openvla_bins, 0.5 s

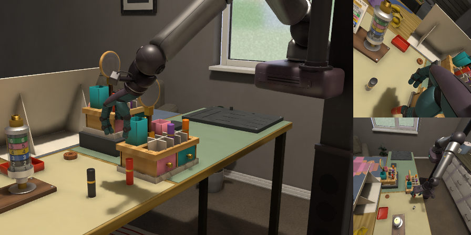R -167 40 1076, -1 97 25, -80 -16 58, 48, tips 15 16 124, 24 79 125, 7 78 125, -10 41 66, -22 39 59. Base. Camera 452, 1 -97 -24

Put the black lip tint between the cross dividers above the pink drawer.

87 169 103 127 81 116 127 128 128 128 128 128 128 128 128 128 128 128 128 128 128 128 128 128 128
